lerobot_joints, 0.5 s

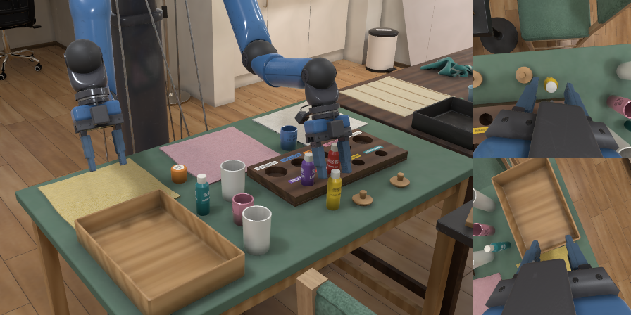R joints 25 14 122 8 -109 -11, 518 -393 933, 46 -8 -88, -18 -98 0, 52. L joints -13 39 66 0 -81 0, 729 63 858, 41 -9 -91, -23 -97 0, 54. Torso joints 606. Base. Camera 1490 -761 1458, -72 52 -46, 59 81 -1
{"right_j1.pos": 25.4, "right_j2.pos": 14.0, "right_j3.pos": 122.1, "right_j4.pos": 7.6, "right_j5.pos": -108.8, "right_j6.pos": -11.0, "right_grip.pos": 55, "left_j1.pos": -13.3, "left_j2.pos": 39.2, "left_j3.pos": 66.3, "left_j4.pos": -0.2, "left_j5.pos": -80.7, "left_j6.pos": 0.0, "left_grip.pos": 57, "t1.pos": 606.1, "forward.pos": 0.0, "left.pos": 0.0, "turn_left.pos": 0.0}

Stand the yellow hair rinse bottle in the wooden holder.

{"right_j1.pos": 25.4, "right_j2.pos": 14.0, "right_j3.pos": 122.1, "right_j4.pos": 7.6, "right_j5.pos": -108.8, "right_j6.pos": -11.0, "right_grip.pos": 55, "left_j1.pos": -13.3, "left_j2.pos": 40.3, "left_j3.pos": 57.2, "left_j4.pos": -0.2, "left_j5.pos": -72.5, "left_j6.pos": 0.0, "left_grip.pos": 57, "t1.pos": 606.1, "forward.pos": 0.0, "left.pos": 0.0, "turn_left.pos": 0.0}
